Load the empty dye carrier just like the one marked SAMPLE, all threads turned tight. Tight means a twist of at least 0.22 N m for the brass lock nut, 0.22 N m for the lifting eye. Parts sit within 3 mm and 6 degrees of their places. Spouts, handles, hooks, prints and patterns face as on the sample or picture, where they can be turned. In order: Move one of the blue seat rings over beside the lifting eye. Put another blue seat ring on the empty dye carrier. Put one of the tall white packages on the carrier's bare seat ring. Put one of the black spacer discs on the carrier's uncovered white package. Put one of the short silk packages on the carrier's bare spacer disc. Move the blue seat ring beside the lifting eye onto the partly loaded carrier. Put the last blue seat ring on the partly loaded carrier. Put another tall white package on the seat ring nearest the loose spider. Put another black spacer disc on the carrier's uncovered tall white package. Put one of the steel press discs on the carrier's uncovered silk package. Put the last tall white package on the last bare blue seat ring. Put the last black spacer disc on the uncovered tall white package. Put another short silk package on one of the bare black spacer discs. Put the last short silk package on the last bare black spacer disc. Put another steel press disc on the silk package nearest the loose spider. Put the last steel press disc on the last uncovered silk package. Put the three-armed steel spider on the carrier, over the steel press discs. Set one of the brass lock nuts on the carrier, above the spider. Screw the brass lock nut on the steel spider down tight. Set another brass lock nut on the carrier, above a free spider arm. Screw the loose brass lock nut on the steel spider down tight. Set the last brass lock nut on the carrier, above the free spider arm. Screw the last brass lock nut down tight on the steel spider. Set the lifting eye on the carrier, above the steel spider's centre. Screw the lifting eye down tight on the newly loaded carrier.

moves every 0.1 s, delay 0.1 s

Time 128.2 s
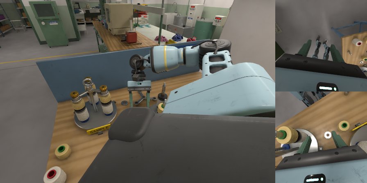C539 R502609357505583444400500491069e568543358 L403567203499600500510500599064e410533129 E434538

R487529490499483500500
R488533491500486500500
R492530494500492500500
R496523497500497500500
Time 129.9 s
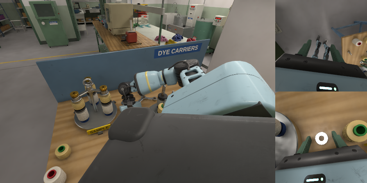C539 R497641352521582446407500464069e552562362 L403567203499600500510500599064e410533129 E434538

hold
R500500500500500500460
R499500500500500500460
R499500500500500500460
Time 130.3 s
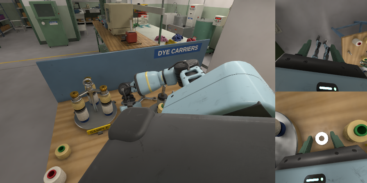C539 R497641352521582446407500464046e552562362 L403567203499600500510500599064e410533129 E434538

R500500500500500500460
R500499500500500500490
R500499500500500500490
R500500500500500500490
hold
R500500500
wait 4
R500490500
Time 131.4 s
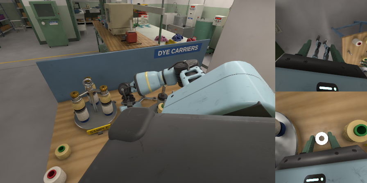C539 R497641352521582446407500464045e552562362 L403567203499600500510500599064e410533129 E434538

R500479500500501500500
R501465500500504500500
R501454500500507500500
R503447500500509500500
